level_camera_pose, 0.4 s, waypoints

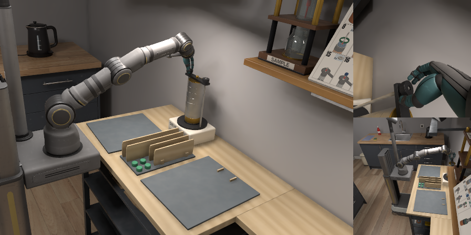R 103 490 1537, 22 96 17, 19 -21 96, 37, tips 12 14 105, 20 64 105, 5 64 105. Base. Camera 1663, 4 44 90, 100 -8 0
R526623634522596517519479596037t500500500i500500500m500500500 B500500500

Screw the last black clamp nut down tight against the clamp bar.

R526623634521596517520478595026t500506500i500495500m500495500 B499500500
